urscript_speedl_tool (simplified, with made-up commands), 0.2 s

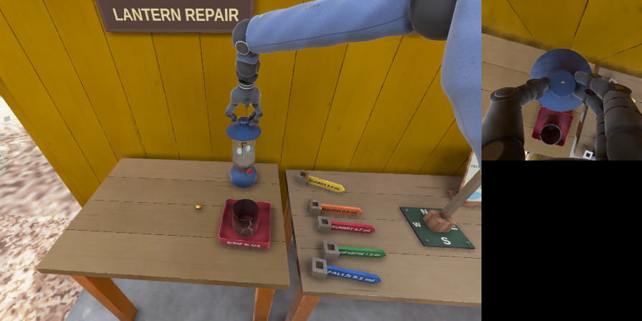R 11 447 826, -4 94 35, 99 -1 14, 41, tips 0 -32 176, 15 32 178, -15 31 178. Camera 801, 0 63 78, 100 0 0

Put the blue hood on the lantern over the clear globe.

speedl(in_tool([-0.011, 0.000, 0.024, 0.00, 0.00, 0.00]), a=5)
rq_move(211)
set_thumb([0.000, 0.000, 0.000])
set_index([0.000, 0.000, 0.000])
set_middle([0.000, 0.000, 0.000])
